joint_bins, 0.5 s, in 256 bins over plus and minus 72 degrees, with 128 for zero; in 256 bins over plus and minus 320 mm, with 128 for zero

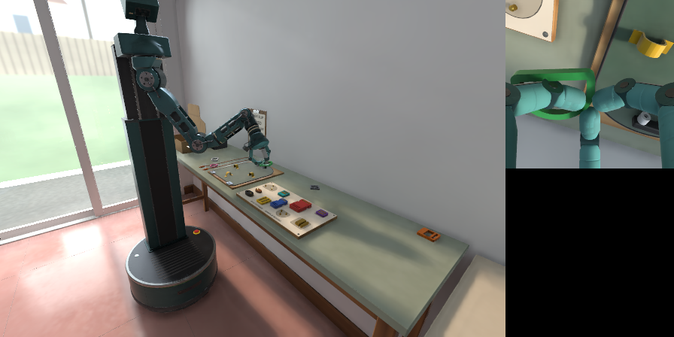R joints -56 27 99 -37 -95 -118, 414 378 81, 14 22 -97, -96 27 -8, 8, tips 0 -13 136, 10 6 135, -10 6 135. Torso joints 607. Base. Camera 1218 -286 463, -75 56 -36, 59 80 0

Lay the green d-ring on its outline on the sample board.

144 154 74 129 125 137 0 128 128 128 128 128 128 128 128 128 128 128 128 128
